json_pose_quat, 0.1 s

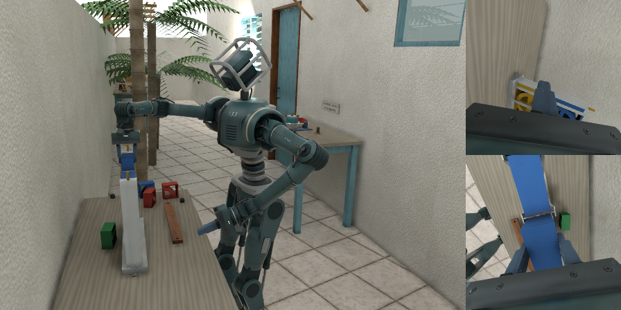R 567 -23 421, 1 1 -100, 98 -21 0, 48. L 403 345 225, 91 -24 -34, 33 -10 94, 0. Base. Camera 880 1500 865, -45 -85 -27, -88 47 0
{"right": {"position": [0.567, -0.023, 0.421], "rotation": [0.000, -0.779, -0.628, -0.004], "gripper": 0.048}, "left": {"position": [0.403, 0.345, 0.225], "rotation": [0.453, 0.651, 0.497, 0.353], "gripper": 0.000}, "base": [0.000, 0.000, 0.000]}

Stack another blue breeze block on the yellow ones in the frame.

{"right": {"position": [0.566, -0.023, 0.381], "rotation": [0.004, -0.780, -0.625, -0.006], "gripper": 0.038}, "left": {"position": [0.402, 0.345, 0.225]}}
